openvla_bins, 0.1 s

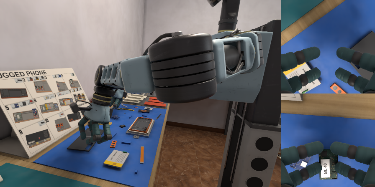R -164 91 919, -32 92 24, 15 -20 97, 8, tips 19 -13 106, 19 11 105, -19 18 108, -19 -17 108. L -162 162 496, -26 97 2, -67 -20 72, 20, tips 19 18 109, 19 -18 109, -19 -19 109, -19 19 109. Base. Camera 326, 6 -98 -21

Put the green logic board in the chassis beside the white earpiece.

138 131 112 128 130 129 18 128 128 128 128 128 128 128 128 128 128 128 128 128 128 128 128 128 128 46 128 128 128 128 128 128 128 128 128 128 128 128 128 128 128
